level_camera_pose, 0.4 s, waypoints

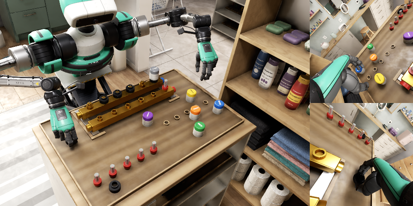R -276 819 703, 0 100 0, 47 0 -89, 32, tips 15 22 124, 24 69 125, 6 70 125, -10 40 62, -21 39 55. L 246 684 990, -1 100 0, -30 0 95, 47, tips 15 -16 124, 24 -78 125, 6 -78 125, -10 -40 66, -21 -39 59. Base. Camera 1707, 4 66 75, 100 -6 0
R431705426500600500547500411032t500500500i500500500m500500500r500500500l500500500 L562671498499600500470500595047t500500500i500500500m500500500r500500500l500500500 B500500500

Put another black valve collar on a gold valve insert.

R431702426500600500548500413017t501516496i499491498m500491497r500500496l500500497 L562671498499600500470500595048m500499500
